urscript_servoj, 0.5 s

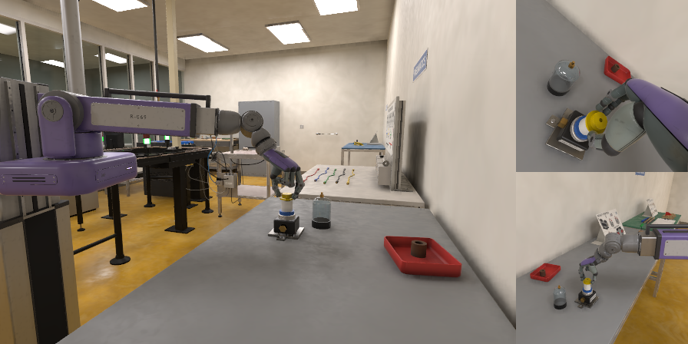R joints -6 86 37 -20 -55 35, 668 30 122, -2 -1 -100, 93 -37 -1, 37, tips 15 22 122, 24 73 123, 6 73 123, -9 31 78, -18 32 69. Torso joints 711. Base. Camera 642 -842 312, -7 99 -14, 100 7 -1
servoj([-0.1127, 1.5006, 0.037, -0.3575, -0.9631, 0.6126])
rq_move(155)
set_thumb([0.015, 0.022, 0.122])
set_index([0.024, 0.073, 0.123])
set_middle([0.006, 0.073, 0.123])
set_ring([-0.009, 0.031, 0.078])
set_little([-0.018, 0.032, 0.069])
set_torso([0.711])
set_base([0.000, 0.000, 0.0000])

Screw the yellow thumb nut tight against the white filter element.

servoj([0.0979, 1.5057, 0.067, 0.5041, -1.0827, -0.9340])
set_thumb([0.015, 0.021, 0.122])
set_index([0.024, 0.074, 0.123])
set_middle([0.007, 0.073, 0.123])
set_little([-0.018, 0.033, 0.071])
